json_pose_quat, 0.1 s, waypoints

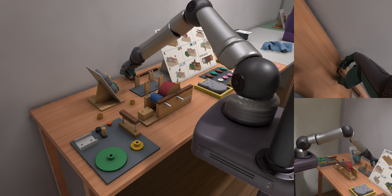R 743 -230 9, 8 -40 -91, 99 -5 11, 29, tips 14 23 124, 23 68 126, 6 68 125, -10 40 65, -21 39 58. Base. Camera -58 584 556, 55 -66 -52, -77 -64 0
{"arm": {"position": [0.743, -0.230, 0.009], "rotation": [0.176, 0.718, 0.665, -0.110], "gripper": 0.029, "thumb": [0.014, 0.023, 0.124], "index": [0.023, 0.068, 0.126], "middle": [0.006, 0.068, 0.125], "ring": [-0.010, 0.040, 0.065], "little": [-0.021, 0.039, 0.058]}, "base": [0.000, 0.000, 0.000]}

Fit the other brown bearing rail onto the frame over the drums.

{"arm": {"position": [0.741, -0.245, 0.009], "rotation": [0.081, 0.734, 0.672, -0.051], "gripper": 0.032, "thumb": [0.017, 0.022, 0.125]}, "base": [-0.001, 0.000, 0.000]}
